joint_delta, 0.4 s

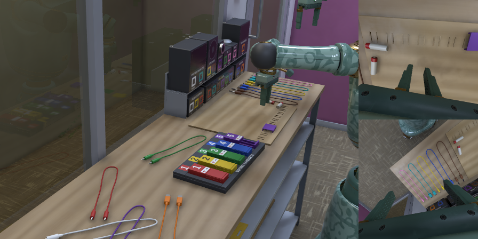R joints 140 38 -104 99 -99 118 -151, 480 -185 1109, 0 0 -100, 19 98 0, 110. L joints 104 43 -103 116 116 -95 104, 452 176 860, -1 0 -100, -5 100 0, 26. Torso joints 244. Base. Camera -379 1810 1555, 56 -73 -40, -78 -62 4

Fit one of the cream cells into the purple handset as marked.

L484311512348512511513500
